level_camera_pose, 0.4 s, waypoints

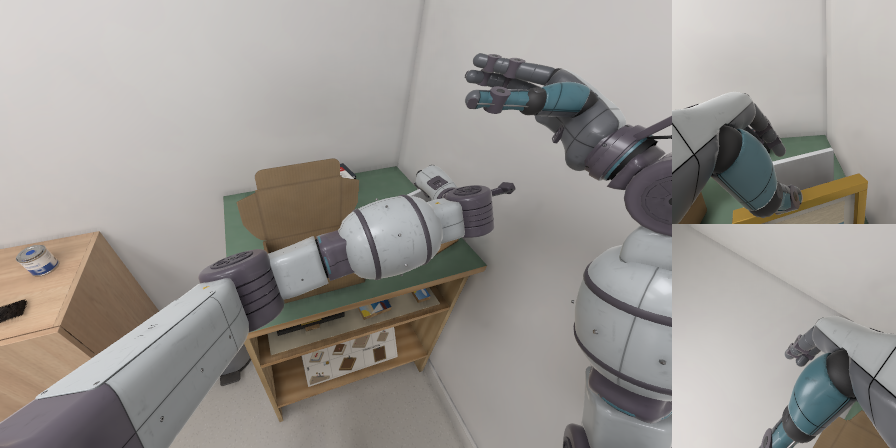R 201 122 430, -93 -11 36, 36 -3 93, 119, tips 21 -14 152, 30 130 154, 6 130 155. L 270 480 654, 24 80 55, 52 38 -77, 29, tips 22 -24 154, 22 -92 155, 9 -54 93. Base. Head -3 42. Camera 1547, 0 67 74, 100 0 0
R550531357407489536536497593119t500500500i500500500m500500500 L567620413524580555552538423029t500500500i500500500m500500500 B500500500 E500500

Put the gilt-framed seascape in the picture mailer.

R550530357 L569622414518580557551542425029 E505497
